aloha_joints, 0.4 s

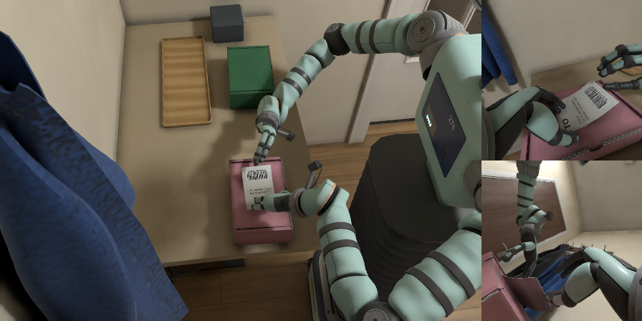R joints 39 50 -60 92 6 50 11, 462 -59 992, 39 86 -32, -9 38 92, 32, tips 12 13 104, 18 58 105, 4 58 105. L joints 65 51 -79 124 43 -72 145, 434 31 948, 5 -57 -82, -98 -17 6, 46, tips 13 -10 105, 18 -69 105, 3 -69 105. Torso joints 299. Base. Camera 514 599 1881, -1 -59 -80, -100 2 -1
[1.128, 0.884, -1.381, 2.160, 0.745, -1.251, 2.537, 0.57, 0.013, -0.010, 0.105, 0.018, -0.069, 0.105, 0.003, -0.069, 0.105, 0.689, 0.875, -1.056, 1.608, 0.110, 0.877, 0.198, 0.40, 0.012, 0.013, 0.104, 0.018, 0.058, 0.105, 0.004, 0.058, 0.105, 0.299, 0.000, 0.000, 0.000]

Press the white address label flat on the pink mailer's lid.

[1.127, 0.882, -1.386, 2.147, 0.755, -1.236, 2.528, 0.61, 0.012, -0.010, 0.105, 0.018, -0.068, 0.105, 0.000, -0.076, 0.107, 0.691, 0.929, -1.057, 1.609, 0.108, 0.929, 0.203, 0.30, 0.013, 0.021, 0.104, 0.018, 0.058, 0.105, 0.004, 0.058, 0.105, 0.299, 0.000, 0.000, 0.000]
